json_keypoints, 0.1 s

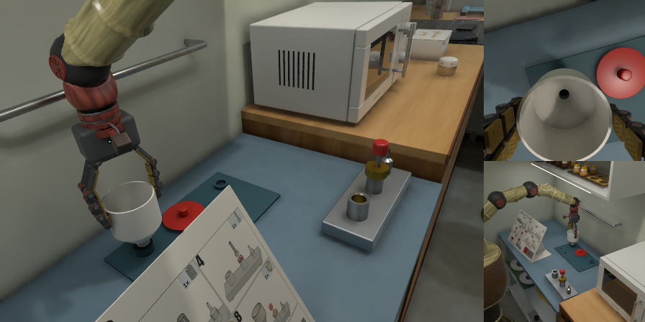R 811 -164 137, 0 -1 -100, -48 -88 0, 98. Base. Camera 406 215 524, 34 -78 -53, -93 -35 -8
{"arm": {"points": [810.9, -162.9, 257.3, 839.4, -111.8, 137.1, 782.9, -215.3, 137.5]}, "base": [0.0, 0.0, 0.000]}

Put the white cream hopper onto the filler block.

{"arm": {"points": [783.4, -176.2, 275.0, 810.8, -126.3, 154.7, 756.1, -227.6, 155.3]}, "base": [-0.1, -0.1, 0.000]}
